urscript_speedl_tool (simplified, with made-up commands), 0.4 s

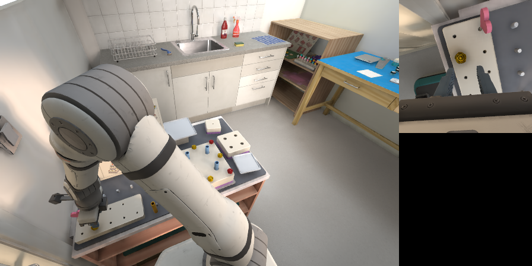R -371 651 240, -21 98 -4, -22 0 98, 40. Base. Camera 744, 0 69 72, 100 0 0

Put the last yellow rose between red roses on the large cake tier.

speedl(in_tool([0.043, -0.019, 0.020, 0.00, 0.00, 0.00]), a=5)
rq_move(163)
set_base([0.000, 0.000, 0.000])
